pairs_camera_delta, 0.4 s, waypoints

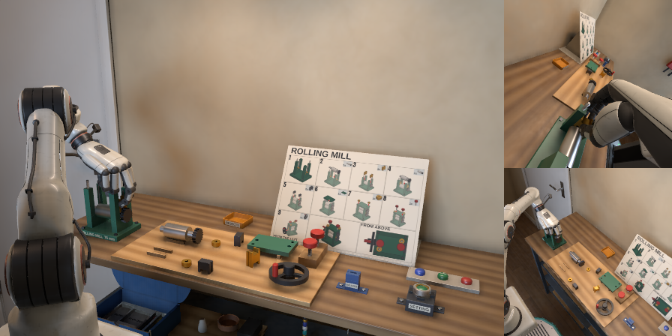R -408 97 1437, 8 95 30, 92 4 -39, 13, tips 22 51 175, 33 85 178, 9 85 177, -15 61 79, -31 60 72. Base. Camera 609, 0 -96 -28

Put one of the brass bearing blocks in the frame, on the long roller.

position x=+0 y=+7 z=+2 rotation rx=+0.1 ry=+0.0 rz=+0.2 grip=+1 thumb thumb_x=+0 thumb_y=-1 thumb_z=+0 index index_x=+0 index_y=+1 index_z=+0 middle middle_x=+0 middle_y=+1 middle_z=+0 ring ring_x=+0 ring_y=+0 ring_z=+0 little little_x=+1 little_y=-1 little_z=+1 | base forward=+0 left=+0 turn_left=+0.0
